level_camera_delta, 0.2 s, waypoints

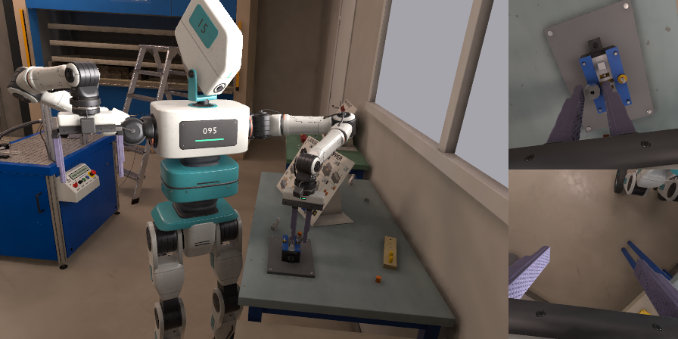R -410 354 887, 0 100 0, 90 0 43, 128. L 183 601 1043, -1 100 0, -97 -1 25, 28. Base. Camera 678, 2 33 94, 100 -6 0

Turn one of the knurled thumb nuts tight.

R500500500 L500500500500443500500 B500500500
